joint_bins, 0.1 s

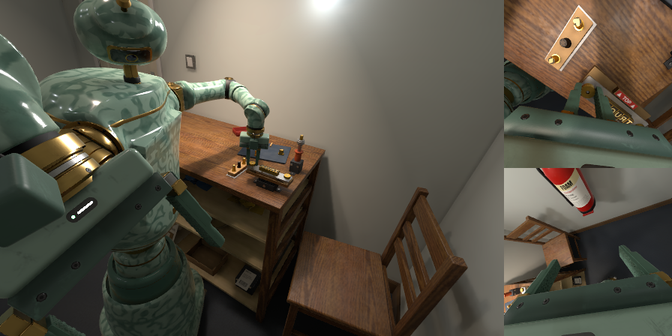R joints -26 75 91 132 150 -139 -68, 327 -453 328, 58 -4 -81, -44 -85 -27, 110. L joints 101 59 -97 127 -124 104 124, 397 240 87, -1 0 -100, 100 -3 -1, 25. Torso joints 280. Base. Camera 390 -574 532, 1 86 -50, 100 3 6

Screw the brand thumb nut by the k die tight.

128 128 128 128 128 128 128 255 132 129 124 129 129 124 84 1 128 128 128 128
